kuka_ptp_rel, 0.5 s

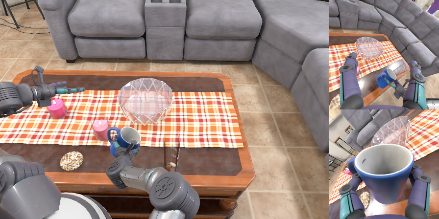R joints 100 -14 59 96 11 51 57, 327 202 175, 61 69 -39, 51 -72 -48, 70, tips 0 -40 96, 8 42 97, -8 42 97. L joints 129 110 107 143 87 77 -33, 251 320 396, 93 2 -38, 16 -93 34, 83, tips 0 50 96, 8 -49 97, -8 -49 97. Torso joints 23. Camera 72 -245 870, 48 49 -73, 72 -69 1

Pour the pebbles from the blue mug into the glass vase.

R: PTP_REL {A1 -13.39, A2 -6.13, A3 -2.39, A4 -8.17, A5 -8.11, A6 9.43, A7 -20.97}
R: GRIP(55.2)
L: PTP_REL {A1 0.01, A2 -0.20, A3 0.21, A4 -0.18, A5 0.14, A6 0.18, A7 0.01}
SET_torso({t1 -1.0})
